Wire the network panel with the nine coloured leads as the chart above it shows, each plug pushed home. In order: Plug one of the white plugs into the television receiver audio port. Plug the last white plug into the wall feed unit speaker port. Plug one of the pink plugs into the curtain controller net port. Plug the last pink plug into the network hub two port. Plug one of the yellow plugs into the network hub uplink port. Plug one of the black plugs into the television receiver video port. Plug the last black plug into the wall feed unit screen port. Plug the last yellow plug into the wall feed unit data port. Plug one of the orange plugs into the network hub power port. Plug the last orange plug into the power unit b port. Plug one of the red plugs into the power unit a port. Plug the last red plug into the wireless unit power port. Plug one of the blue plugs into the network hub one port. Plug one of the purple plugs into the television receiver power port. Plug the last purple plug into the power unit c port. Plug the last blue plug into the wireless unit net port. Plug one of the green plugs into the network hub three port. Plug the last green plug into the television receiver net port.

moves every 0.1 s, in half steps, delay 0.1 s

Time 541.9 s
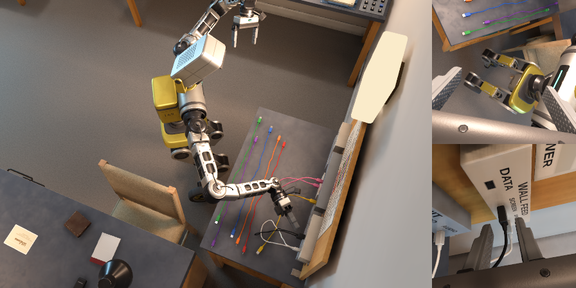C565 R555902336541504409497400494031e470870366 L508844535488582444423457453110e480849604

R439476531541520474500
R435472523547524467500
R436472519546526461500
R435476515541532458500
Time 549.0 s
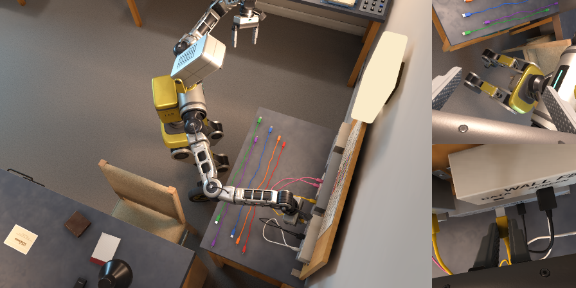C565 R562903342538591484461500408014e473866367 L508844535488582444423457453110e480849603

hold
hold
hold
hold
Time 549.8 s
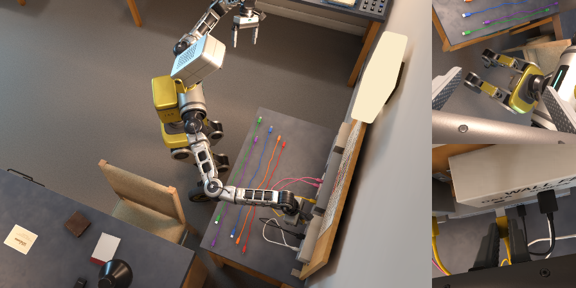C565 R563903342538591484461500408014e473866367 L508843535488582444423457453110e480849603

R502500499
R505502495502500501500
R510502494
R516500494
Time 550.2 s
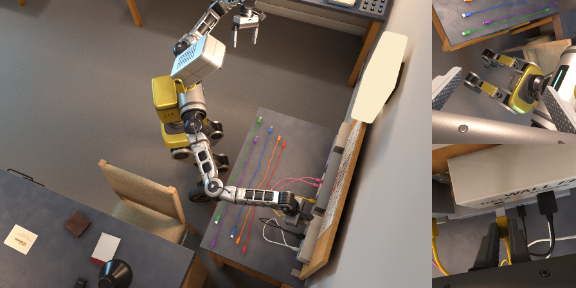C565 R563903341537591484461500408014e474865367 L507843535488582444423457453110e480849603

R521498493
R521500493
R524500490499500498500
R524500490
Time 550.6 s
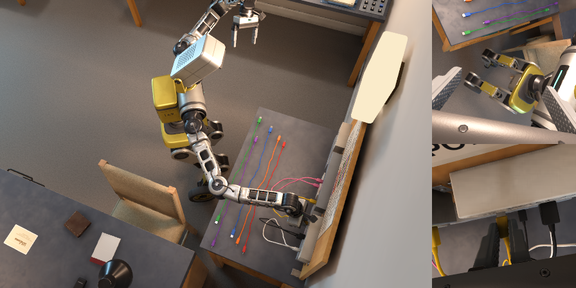C565 R566903340536592485461500408014e478865369 L507843535488582444423457453110e480849603

R521502491
hold
hold
hold
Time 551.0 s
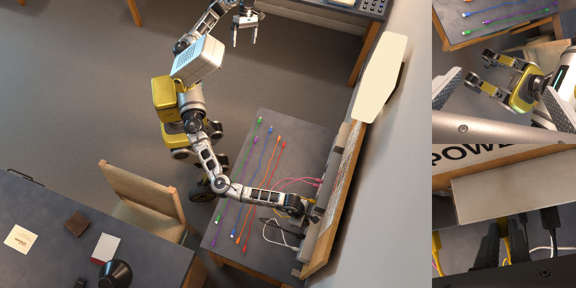C565 R567903340536592485461500408014e481864370 L507843535489582444423457453110e480849603

R509502496
R502502499497500495512
hold
R500500500
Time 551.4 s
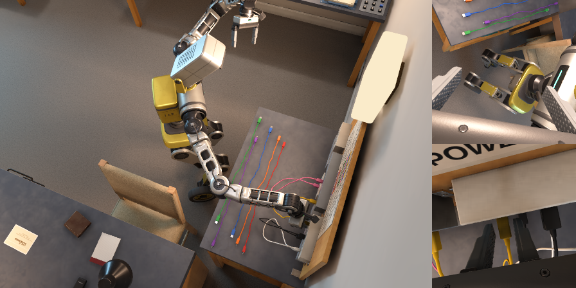C565 R568904340537592485461500408026e479865369 L508843535488582444423457453110e480849603

hold
R498496499
R496486501
R486472504500502500500
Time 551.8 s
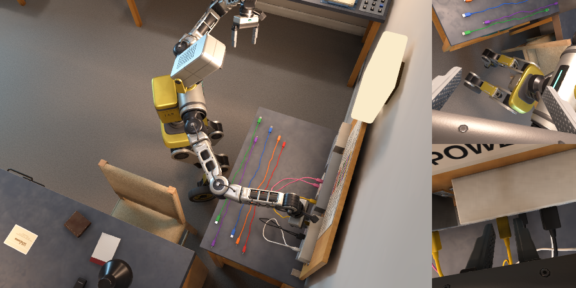C565 R567903340538591484461500408026e479865369 L508843535488582444423457453110e480849603

R464458509502510499500
R439452510504520495500
R409464505507538491500
R390488500507554490500
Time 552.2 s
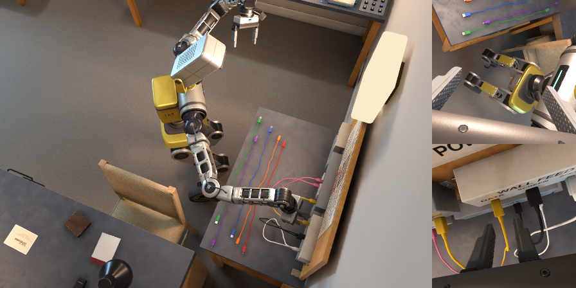C565 R557894341538590481451503413026e471865367 L508843535488582444423457453110e480849603

R386518491507562491500e397534488 Le500498500
R392544484504564493500
R403570475503564497500
R409588468504566501500
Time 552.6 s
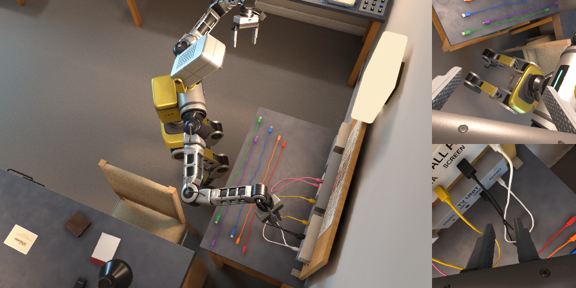C565 R533899339533589467417510445026e449872364 L507843535488582444423457453110e480849604

R414594467504566501500e446514508
R415594470504564501500e456516508
R414594480507564504500e471510506
R413596490510564509500e480504505
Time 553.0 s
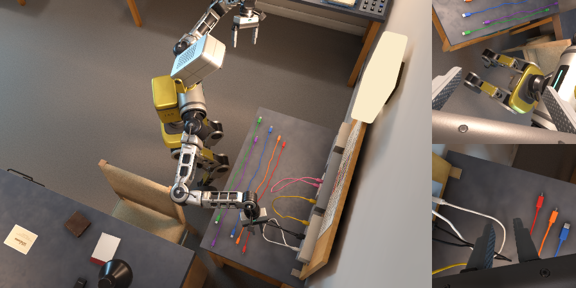C565 R514920333513590459401511491026e436875365 L508844535488582444423457453110e480849604

R416594497511562512500e489504503
R423586501512558510500e493506502
R443564503510544507500e498506501
R464540502507528504500e498506501
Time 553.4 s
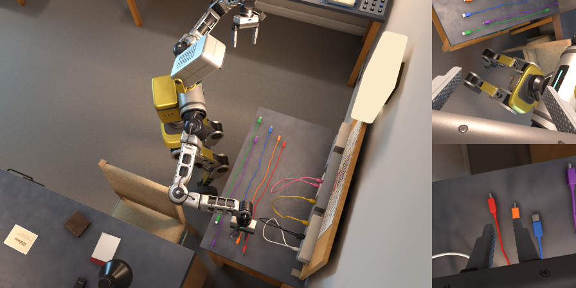C565 R496940332489593466407502536026e433876366 L508844535488582444423457453110e480849604

R483518501504514501500
R494506500
hold
hold
R502512499493496504497
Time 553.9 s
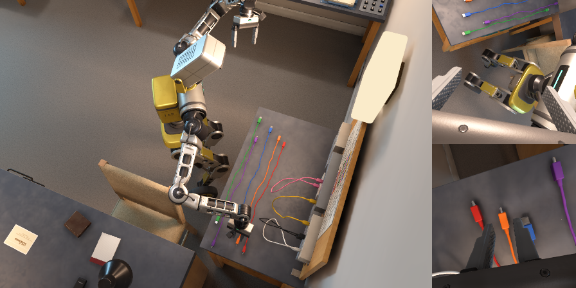C565 R493943332485594470411500545026e433877367 L508844535488582444423457453110e480849604

R502528499485494508500
R503544497479494509500
R502552494479492509500
R501540498486494506500
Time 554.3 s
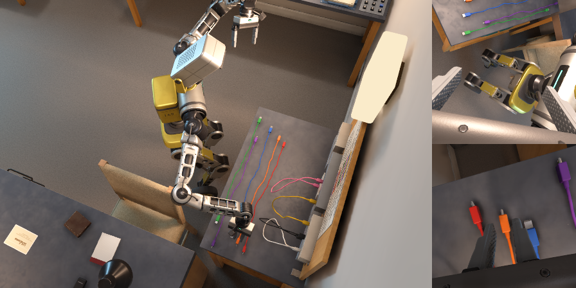C565 R493949332482590460409500542023e436875365 L508843535488582444423457453110e480849603

R500522500
R500510500
hold
hold
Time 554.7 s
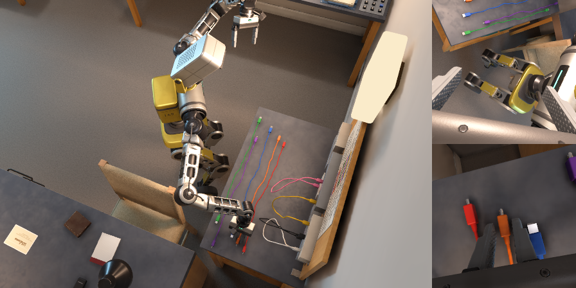C565 R493955332480587454408500539023e441875365 L508843535488582444423457453110e480849603

R500500500500500500477
hold
hold
hold
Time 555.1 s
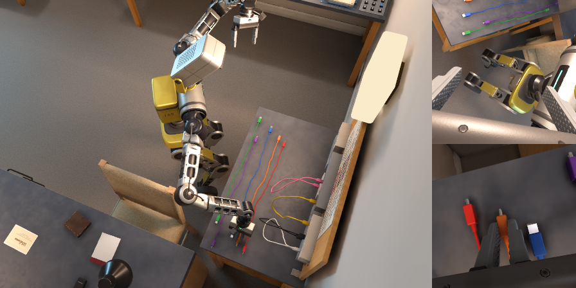C565 R493955332480587454408500539012e441875365 L508843535488582444423457453110e480849603

hold
hold
R501486502
R503470505500498500500
R510450515497492497500e474506505
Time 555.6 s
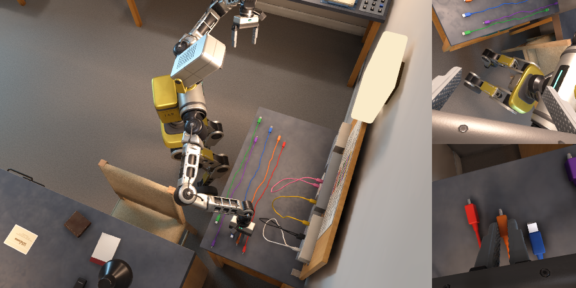C565 R494953332481587454408500539012e440874365 L508843535488582444423457453110e480849603

R523432529494482492500
R536418548493472490500
R547410563491466487500
R553406569490462483500e476500506
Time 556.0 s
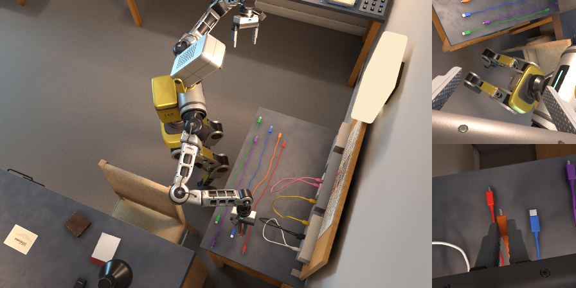C565 R501935342497585447402510520012e432874366 L508844535488582444423457453110e480849604

R555406572493460481500e482508505
R553412569494462484500
R556422568496462486500
R569440573498460493500
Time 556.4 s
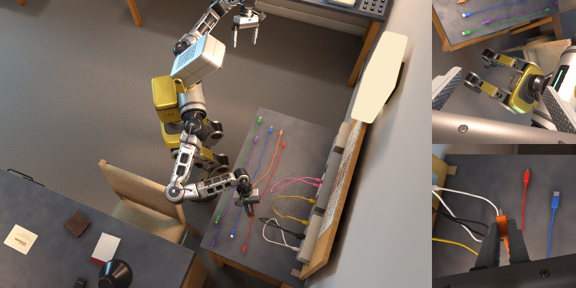C565 R511918355521581445402521494012e430875367 L507843535488582444423457453110e480849604

R581458581500456500500
R590474586500454506500
R594486587501454511500
R593490584499456512500
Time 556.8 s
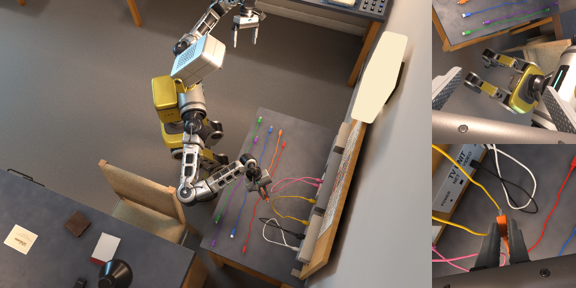C565 R530909373537581455410519462012e444872364 L507843535488582444423457453110e480849604

R589488581497458510500
R591488582497458510500
R593488584497456510500
R591488584495456509500e595476533
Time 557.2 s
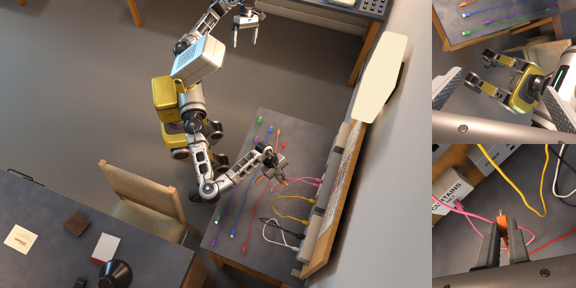C565 R553906394543585468428510431012e473866367 L508843535488582444423457453110e480849604

R589488581493458509500e589472538
R590488577493458509500e585472545
R591490574494460507500
R587492552495470505500
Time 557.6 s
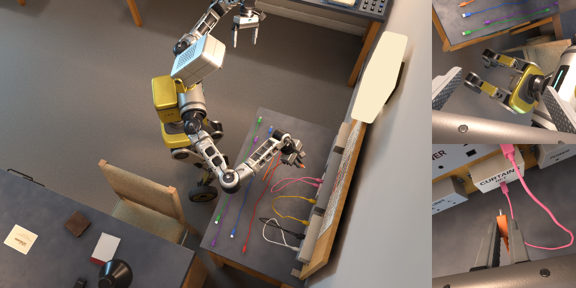C565 R571904409545586477450503413012e488861374 L508844535488582444423457453110e480849604

R582496525497482503500
R572498502500490500500
R560500488
R544502485
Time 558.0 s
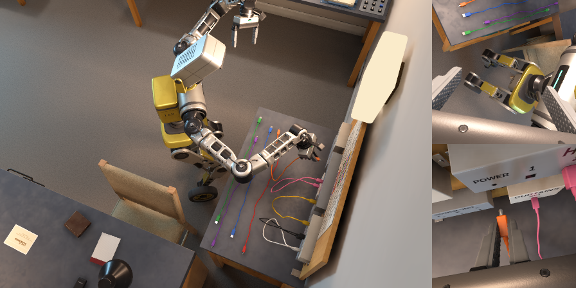C565 R588903414546587481462500407012e502859384 L508844535488582444423457453110e480849603

R528500489
R512500493
hold
hold
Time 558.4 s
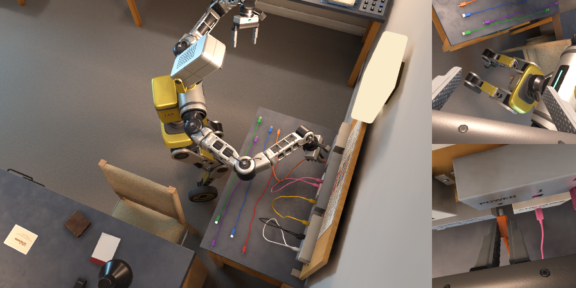C565 R593903412546587481462500408012e505859387 L508843535488582444423457453110e480849604

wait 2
R503500497500502500500
R507502496
R512502495
R514500494
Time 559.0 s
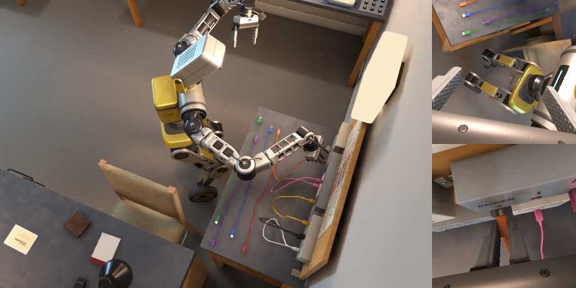C565 R594904411546587481461500408012e506860388 L508843535488582444423457453110e480849604

R517498492
R522500489498500499500
R524502488
R527502487
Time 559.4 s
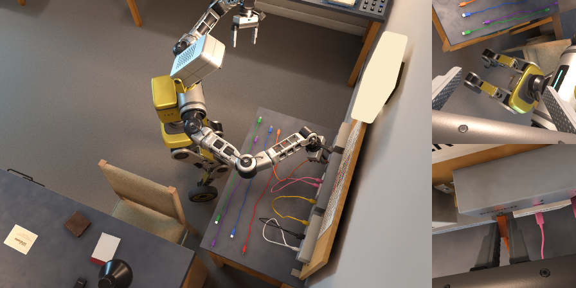C565 R596903411545587481461500408012e507860390 L507843535489582444423457453110e480849604

R522502489
hold
hold
R512502493
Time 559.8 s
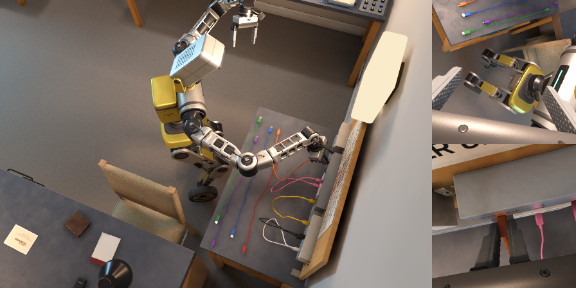C565 R597903410543588481461499408012e508860391 L507843535489582444423457453110e480849604

R503502497498500493512e489496488
R502502499e490496491
Re497498497
hold
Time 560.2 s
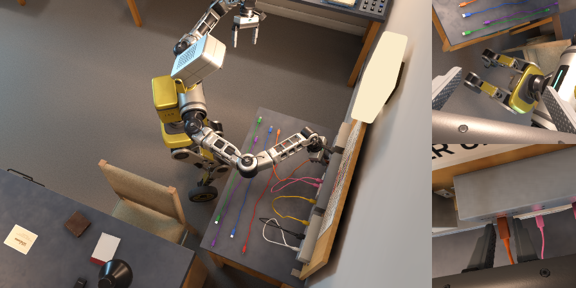C565 R597904410545587480461499408024e507859390 L508843535488582444423457453110e480849603

R498496499
R493486502
R483472508501500498504
R468460524500492500500
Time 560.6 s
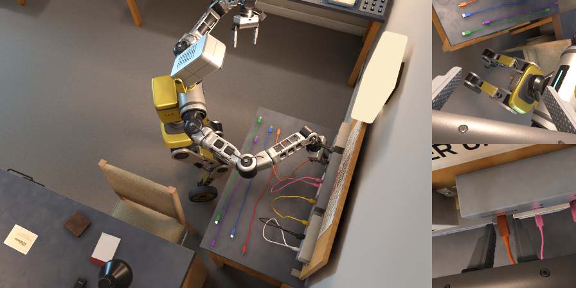C565 R596902410546587480461499408024e507858390 L508844535488582444423457453110e480849604

R454456545498482499500
R440478572498464499500
R432506595498448501500
R429536596497440503500e481510480
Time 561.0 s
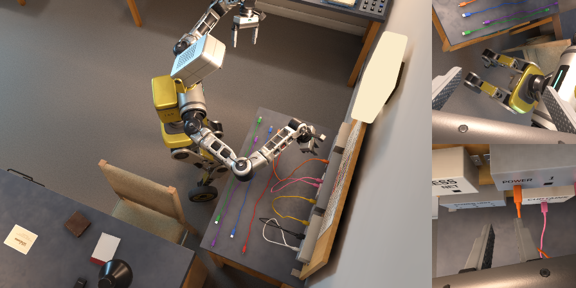C565 R585895423550586489481499402028e502857385 L507843535488582444423457453110e480849604

R430558593499436504500e481516480
R429568590498434506500e487518486
R429570588498434506500e494520492
R434572587498434506500e504518501
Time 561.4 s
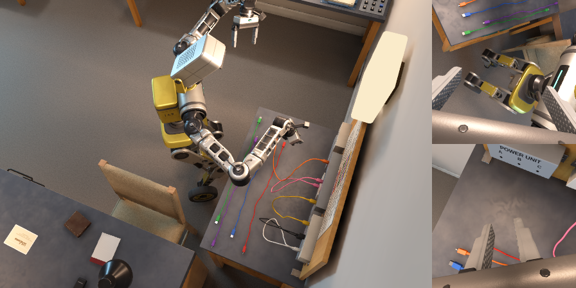C565 R570907444548587511529496404028e499860381 L508843535488582444423457453110e480849604

R439576585498434508500
R446586582495430511500
R453596578492426512500
R461596570493428510500
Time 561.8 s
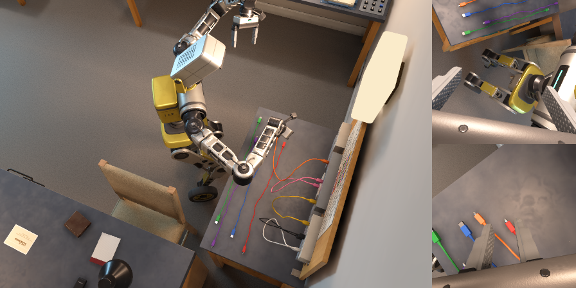C565 R556928464527591530578497437028e505866386 L507843535488582444423457453110e480849603

R468586562493434509500
R477562545494452507500
R486540527495470505500
R493518510498486501500
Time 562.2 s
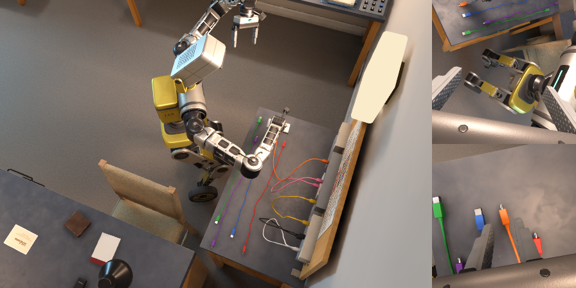C565 R551943475510594533596500471028e512872395 L508844535488582444423457453110e480849603

R497504503
R500500500
hold
R502502501501500498495
R504512501511500497500
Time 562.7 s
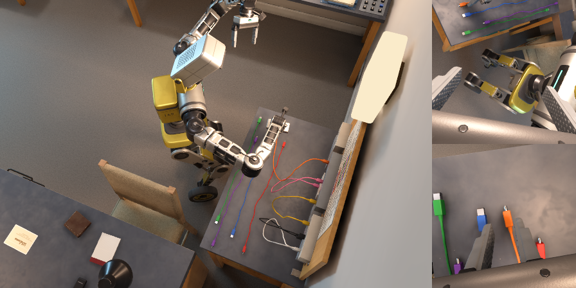C565 R550943475510594533596500472028e512873396 L508843535488582444423457453110e480849603

R503528503524500494500e480522476
R505544504536500491500e471534469
R507552504538500490500e470542473
R506540500525502493500
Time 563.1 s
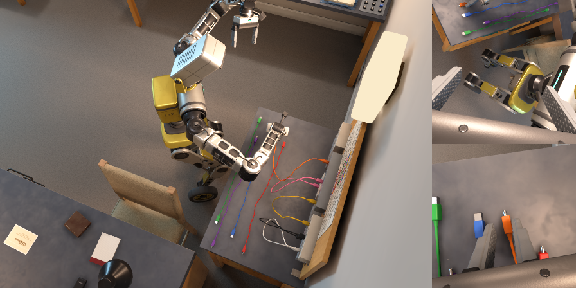C565 R551951476514585551596500473023e507880390 L507843535488582444423457453110e480849604

R502522499509502496500
R502508501
R500502500501500498477
R500500500
